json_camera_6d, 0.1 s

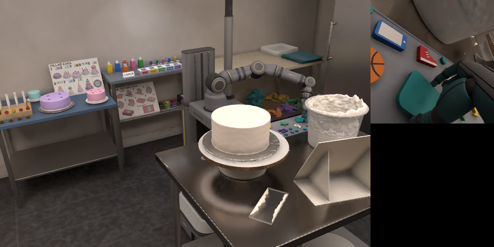R 692 -27 2079, -15 88 45, -20 42 -89, 38, tips 13 4 105, 12 71 106, 5 36 56. Base. Camera 895, -4 -91 -42
{"arm": {"position": [0.692, -0.027, 2.079], "rotation": [0.970, 0.218, -0.112, -0.196, 0.418, -0.887], "gripper": 0.038, "thumb": [0.013, 0.004, 0.105], "index": [0.012, 0.071, 0.106], "middle": [0.005, 0.036, 0.056]}, "base": [0.000, 0.000, 0.000]}

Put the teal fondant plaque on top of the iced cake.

{"arm": {"position": [0.691, -0.043, 2.071], "rotation": [0.969, 0.218, -0.112, -0.196, 0.418, -0.887], "gripper": 0.023, "thumb": [0.013, 0.010, 0.105], "index": [0.013, 0.065, 0.106], "middle": [0.005, 0.036, 0.055]}, "base": [0.000, 0.000, 0.000]}
